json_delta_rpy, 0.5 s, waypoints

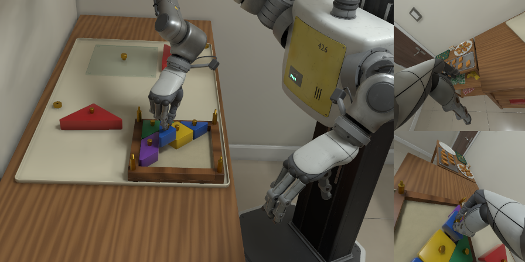R 526 -63 106, 4 0 -100, 83 55 4, 2, tips 16 37 134, 19 61 136, 7 49 68, -11 47 60. L 472 423 234, 0 0 -100, -100 0 0, 104, tips 9 10 133, 25 -112 135, 6 -113 135, -11 -113 131. Base. Camera 943 894 810, -39 -72 -57, -90 43 6

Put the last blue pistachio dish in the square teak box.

{"right": {"position": {"x": -0.1, "y": -0.5, "z": -24.6}, "rotation": {"roll": -0.1, "pitch": 0.1, "yaw": -0.5}, "grip": 0.00, "thumb": {"thumb_x": 1.0, "thumb_y": 13.0, "thumb_z": -4.0}, "index": {"index_x": 1.5, "index_y": -13.9, "index_z": -5.1}, "middle": {"middle_x": 0.0, "middle_y": 0.0, "middle_z": -0.1}, "ring": {"ring_x": 0.0, "ring_y": 0.1, "ring_z": 0.0}}, "left": {"position": {"x": 0.2, "y": -0.2, "z": 0.0}, "rotation": {"roll": 0.1, "pitch": 0.0, "yaw": 0.0}}, "base": {"forward": -0.1, "left": -0.1, "turn_left": 0.0}}
